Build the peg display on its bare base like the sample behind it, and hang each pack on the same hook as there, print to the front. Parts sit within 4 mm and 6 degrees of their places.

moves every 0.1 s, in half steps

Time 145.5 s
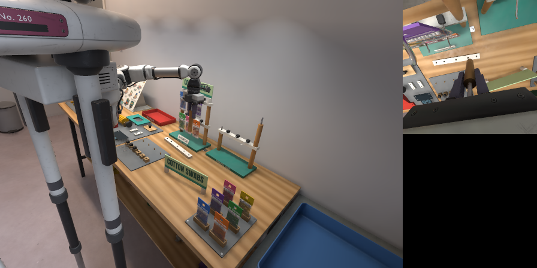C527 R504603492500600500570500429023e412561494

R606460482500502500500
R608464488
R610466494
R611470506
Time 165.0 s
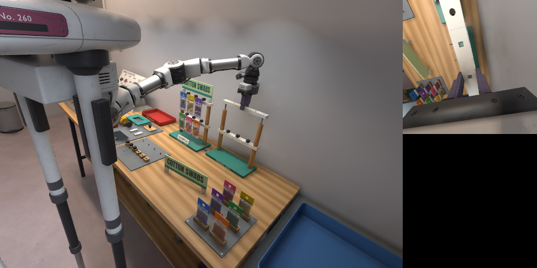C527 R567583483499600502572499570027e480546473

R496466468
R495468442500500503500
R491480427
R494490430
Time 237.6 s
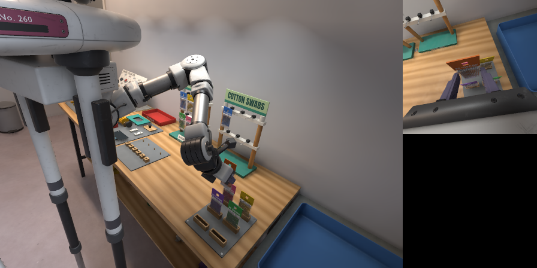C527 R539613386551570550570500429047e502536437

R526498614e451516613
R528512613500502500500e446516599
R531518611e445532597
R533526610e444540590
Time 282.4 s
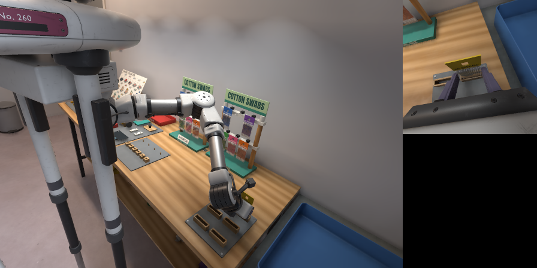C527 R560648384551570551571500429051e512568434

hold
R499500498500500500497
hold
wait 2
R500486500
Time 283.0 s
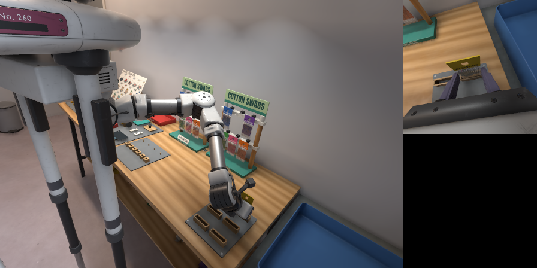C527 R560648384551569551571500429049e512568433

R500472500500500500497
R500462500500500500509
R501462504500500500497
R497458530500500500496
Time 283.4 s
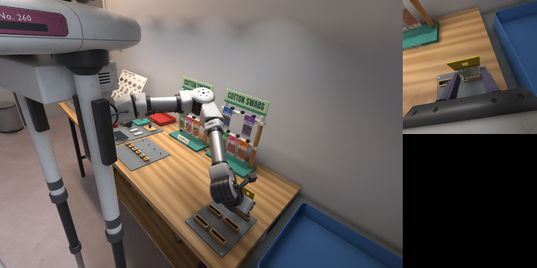C527 R560641384551570551571500429048e511564435

R494454559498500501509
R490450584497500502500
R489450594495500504509
R490450599496500505497
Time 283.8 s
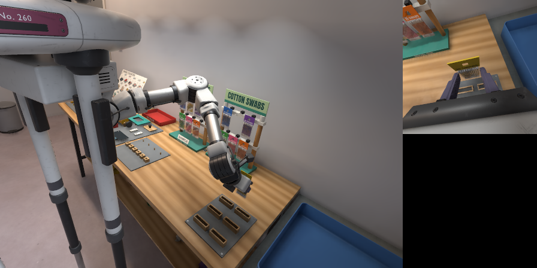C527 R558631399550571549570500429047e503555449

R489450600496500505500
R489450600496500505500
R489450600495500504500
R489450600495500506500e413488581
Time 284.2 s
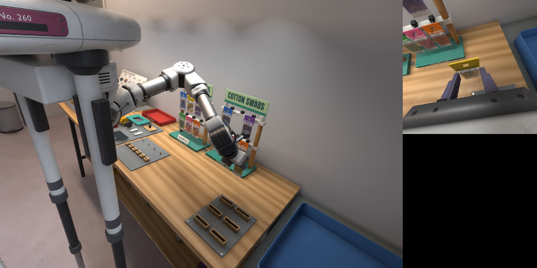C527 R556621419548575547570500429045e487546466

R489450600495500506500e410508580
R489450600495500506500e409502569
R489448600495500504496
R485450598496500505509e410484546
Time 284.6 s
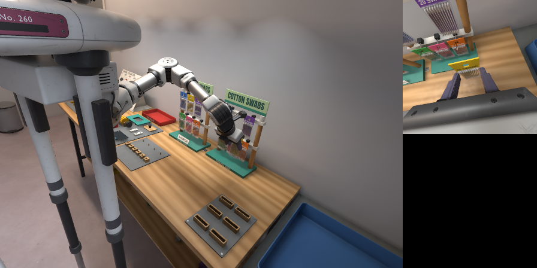C527 R554611439545578543570500428045e469545480

R481452600496500505500e414514548
R482456597496500505500e419520542
R483458592495500504509e425508530
R489466573
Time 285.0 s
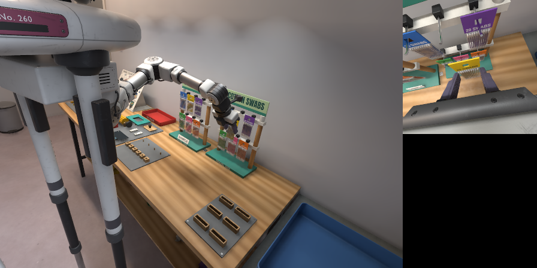C527 R550602459542581541569500428046e452547488

R492474553498500501509
R496488528
hold
hold
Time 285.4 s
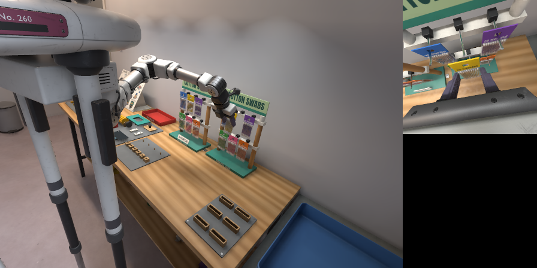C527 R549598466542582540569500428046e446546489

hold
hold
R505494504496500505500
R510490510491502509500
R514494512493502508500
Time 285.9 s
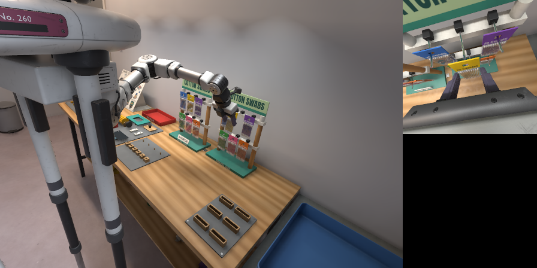C527 R550597467539584538569500428047e447546489

R515502514
R518504514
R517504517
R519504519
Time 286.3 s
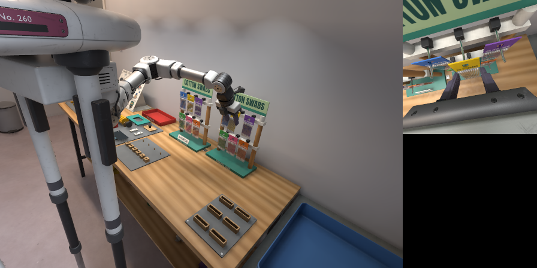C527 R553597470538585537569500427047e449547489

R519504519
R515506514
R510508507
R505506504
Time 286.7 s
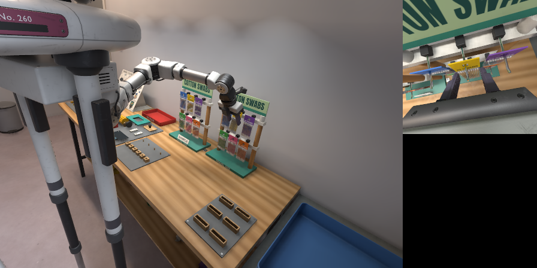C527 R556598473538585537569500427047e451548489

hold
hold
hold
R499500498500500500513
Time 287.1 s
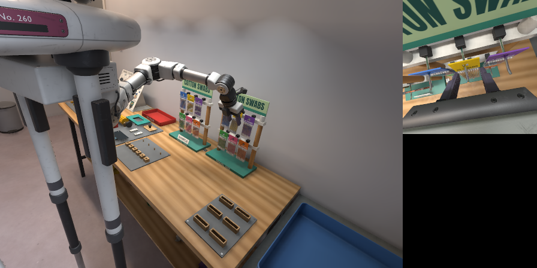C527 R556599473538585537569500427047e451548489

hold
R500500500
hold
hold
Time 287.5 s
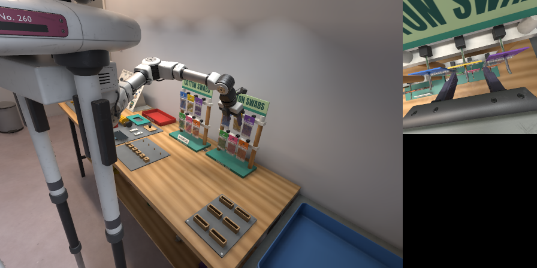C527 R556599473538585537569500427060e451548489

hold
hold
hold
hold
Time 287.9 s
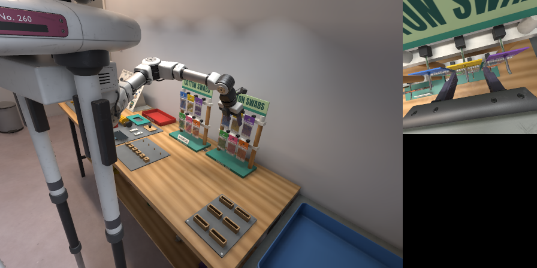C527 R556599473538585537569500427060e451548489

hold
hold
hold
hold
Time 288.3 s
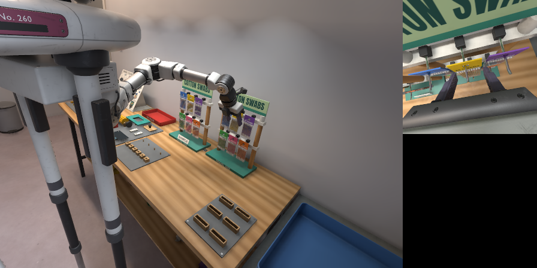C527 R556599473538585537569500427060e451548489

hold
hold
hold
hold
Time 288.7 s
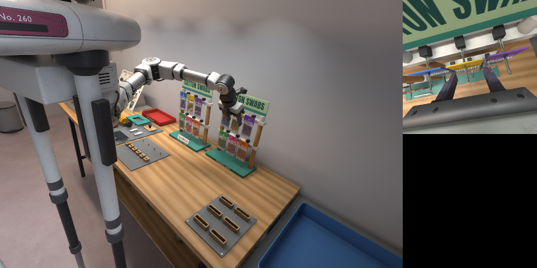C527 R556599473538585537569500427060e451548489

hold
hold
hold
hold
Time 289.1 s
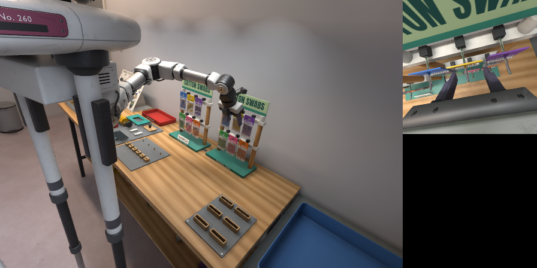C527 R556599473538585537569500427060e451548489

hold
hold
hold
hold
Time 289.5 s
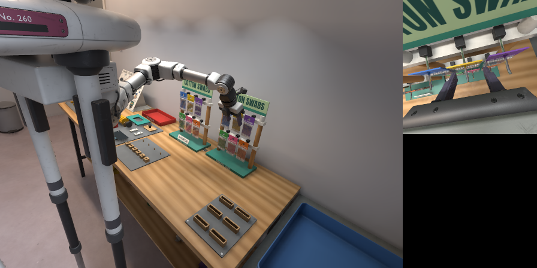C527 R556599473538585537569500427060e451548489

hold
hold
hold
hold
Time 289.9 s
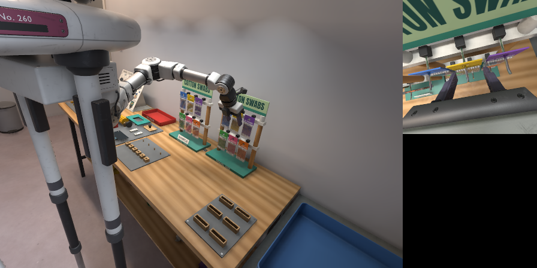C527 R556599473538585537569500427060e451548489

hold
hold
hold
hold
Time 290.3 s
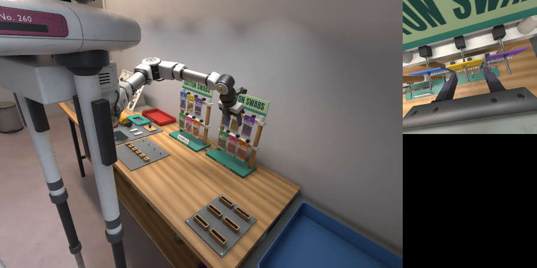C527 R556599473538585537569500427060e451548489

hold
R486498488
R472492476
R462470465
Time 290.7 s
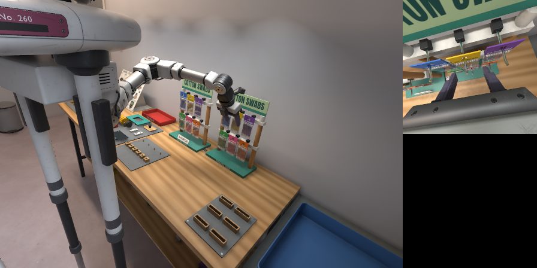C527 R553598470538585537569500427060e449547489

R461446464502500499500
R464422467502500496500e476468495
R471410474504500495500e487492499
R479408481e494492499
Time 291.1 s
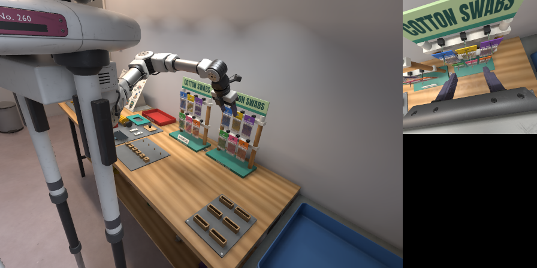C527 R546582463541583538569500427060e445542489

R485416486503500498500e497480492
R489430488
R491450491
R496474495
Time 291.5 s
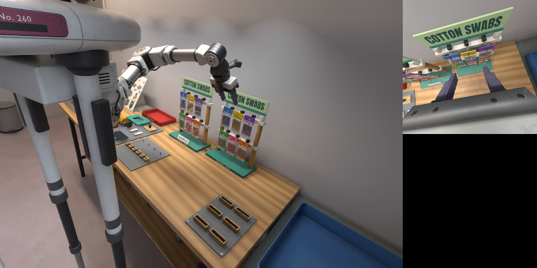C527 R544569461541582539569500427060e444538487

hold
hold
hold
hold
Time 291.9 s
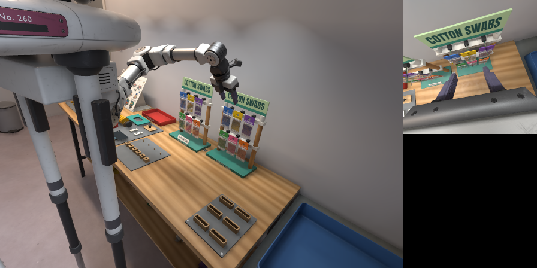C527 R544569461541582539569500427060e444537487

hold
hold
hold
hold
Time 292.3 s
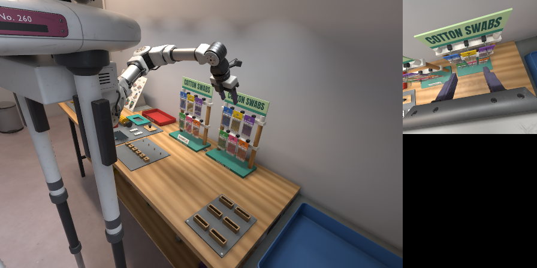C527 R544569461541582539569500427060e444537487

hold
hold
hold
R522508504498500501497
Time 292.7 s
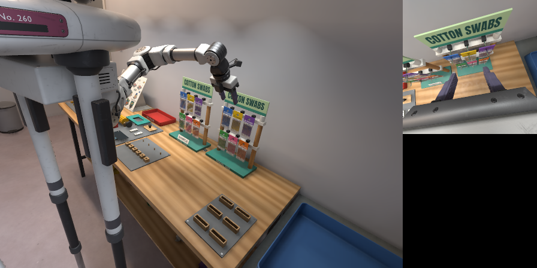C527 R544569461541582539569500427060e444537487

R547518507495500504500
R575532512491500509500
R591538516491500511500
R596540517489500513497
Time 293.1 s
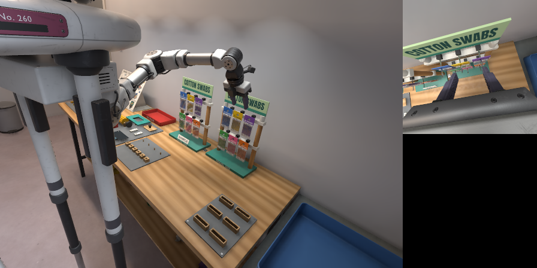C527 R559575464536587534569500428054e456540484

R592538515490500510500
R573532511493500508497
R551522510496500505500
R526510506497500502497
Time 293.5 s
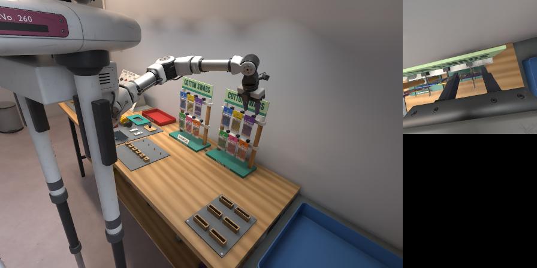C527 R573580466531590530569501428048e470544479

hold
R500500500500500497497
R500498500
R500498500500500500497
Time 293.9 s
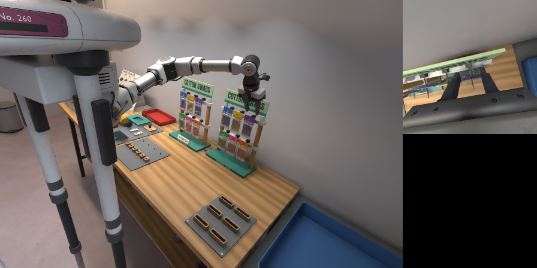C527 R573580466531590530569500428042e471544479

hold
R500500500500500500497
hold
R500500500500500500497
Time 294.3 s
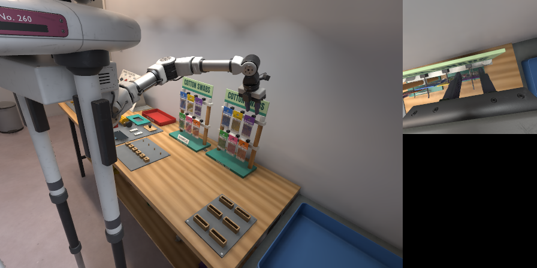C527 R573580466531590530569500428036e471544479

hold
R500500500500500500497
hold
R500500500500500500497
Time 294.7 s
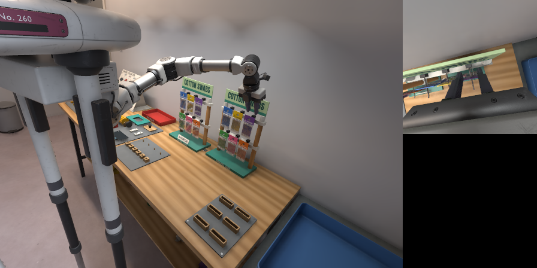C527 R573580466531590530569500428030e471544479

hold
R500502500500500500497
R501512502
R502524503
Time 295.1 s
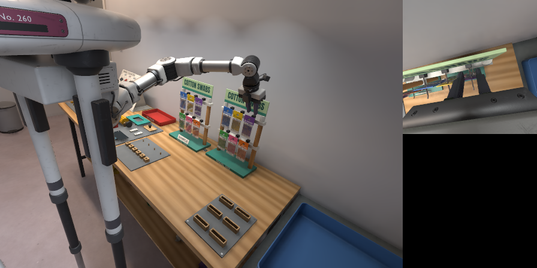C527 R573581466531590530569500428027e471545479

R500526503
R497522500
R492512496
R494504495
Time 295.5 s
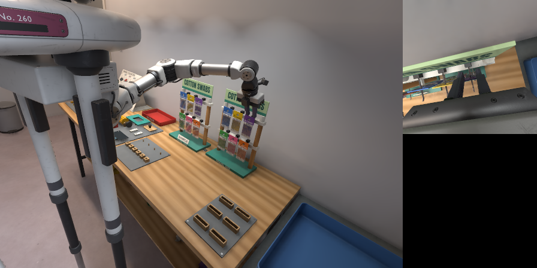C527 R573586466531590530569500428027e470546480

R495500496
hold
hold
hold
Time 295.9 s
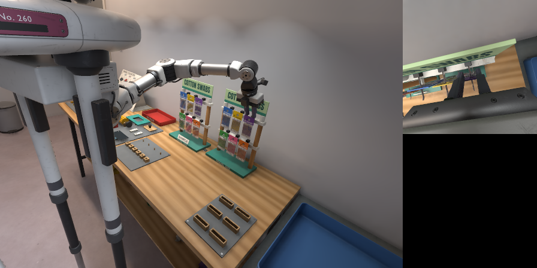C527 R572586466531590530569500428027e470546480

hold
hold
hold
hold
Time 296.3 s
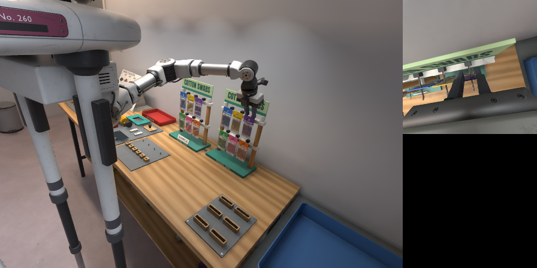C527 R572586466531590530569500428027e470546480

R503482500e502500499
R499464506
R483454525
R462458550
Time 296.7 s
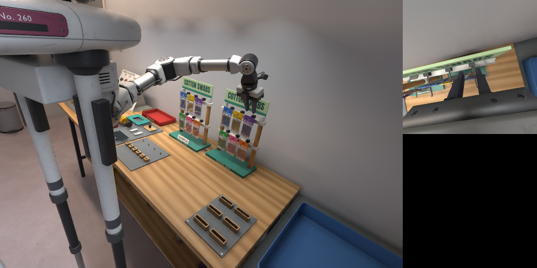C527 R571580467531590530569500428027e469545480

R443476568
R431496575
R430512573
R435516567499502498500
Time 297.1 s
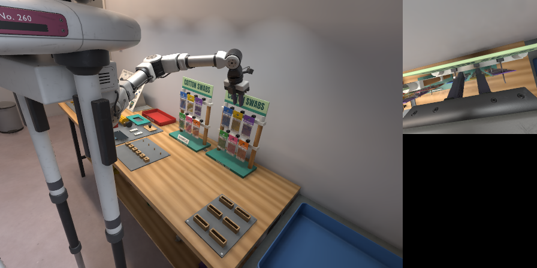C527 R559578482531590530569500428027e454544487

R450514554
R464512539500500500500
R483506520
hold
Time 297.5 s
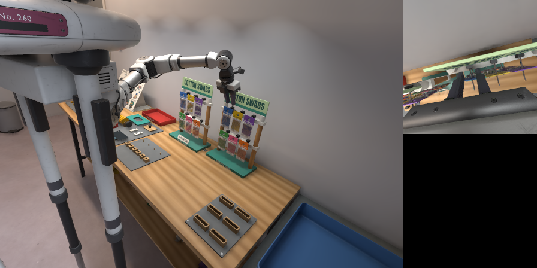C527 R551580491532590529569499427027e445547490

R500500500
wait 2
R500512500
R500526500
R500530500501498502500
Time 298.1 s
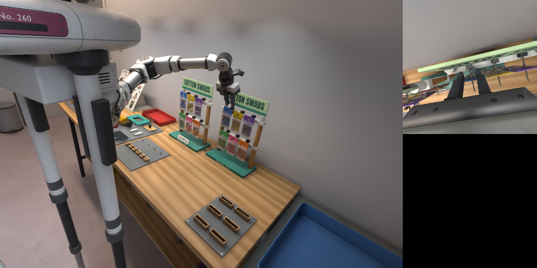C527 R551584491532590529569500427027e444548491

R499524498
R496512495e500512503
R492504493
hold
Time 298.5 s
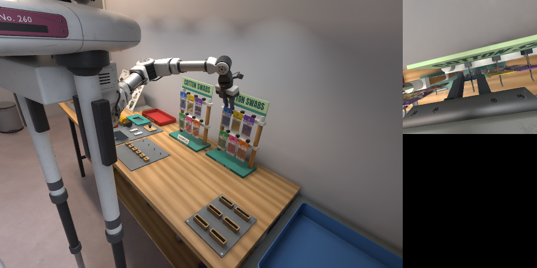C527 R550586490531590530569501428027e444550491

hold
R500500500
hold
hold
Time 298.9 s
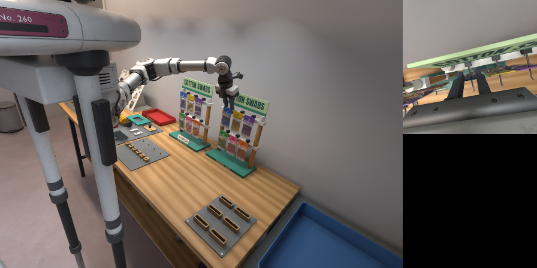C527 R550586490531590530569500428027e444550491

hold
hold
hold
hold
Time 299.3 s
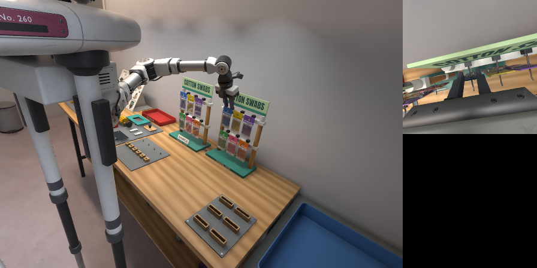C527 R550586490531590530569500428027e444550491

R501482502500500500533
R502464499
R499446478502500496500
R493442453507500492500
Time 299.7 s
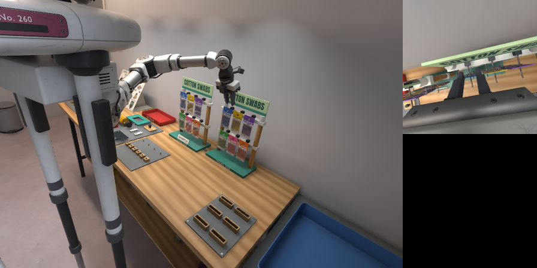C527 R550578487532589531569500428034e444547490

R487446428510500490500
R482458414512500489500
R481472410510500490500
R480480415509500491500e504480492
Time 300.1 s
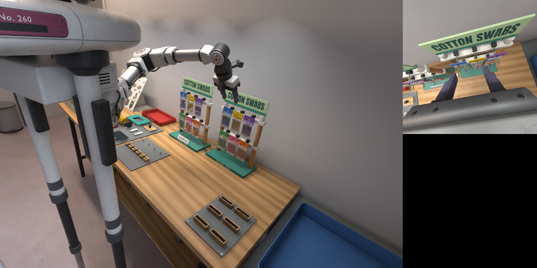C527 R546570470539584538569500428060e443539488

R483486433507500492500e513500498
R489490454504500495500e518518504
R495496476e515518504
R499498491
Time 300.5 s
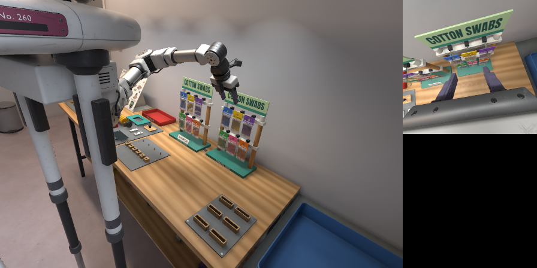C527 R544569461541582540569500428060e446540488

hold
hold
hold
hold
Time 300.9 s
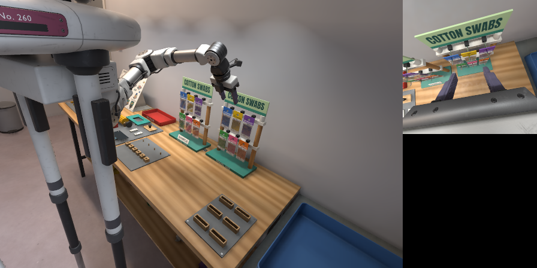C527 R544569461541582539569500428060e446541488

hold
hold
hold
hold
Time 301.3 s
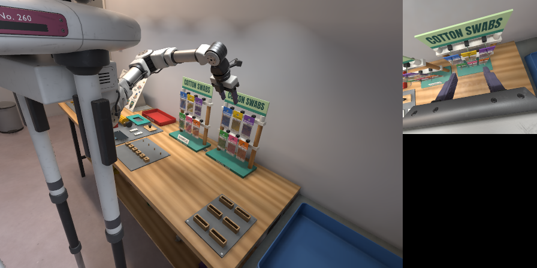C527 R544569461541582539569500428060e446541488

done
